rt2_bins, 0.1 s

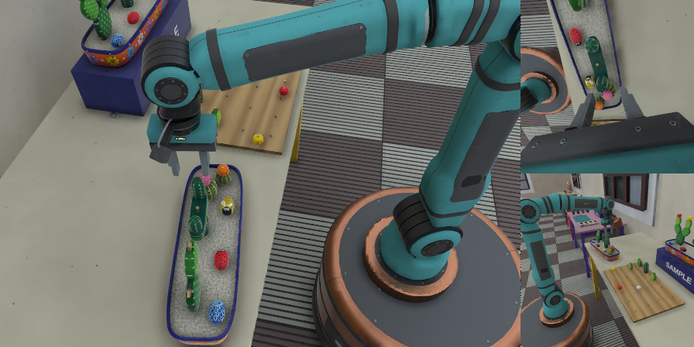R 596 172 956, 0 0 -100, 99 16 0, 45. Camera 375 655 1583, 11 -61 -78, -98 -18 0

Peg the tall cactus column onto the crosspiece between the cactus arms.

0 134 110 126 128 128 128 152
